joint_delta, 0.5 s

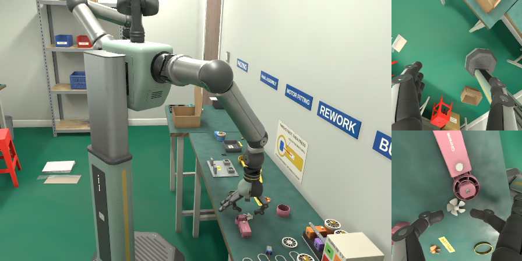R joints 66 117 -119 109 -38 -4 -46, 110 -612 21, 0 0 -100, -54 84 0, 45, tips 0 -32 129, 23 102 129, 0 31 131, -23 101 130. L joints 19 135 -16 129 -66 36 -147, 313 463 376, 0 0 -100, 0 -100 0, 126, tips 0 76 145, 23 -74 147, 0 -74 147, -23 -74 147. Torso joints 795. Base. Camera -759 -1164 727, 67 65 -35, 71 -71 4

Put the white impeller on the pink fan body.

R505469461476537499507501t500500500i500500500m500500500r500502499 B500500500
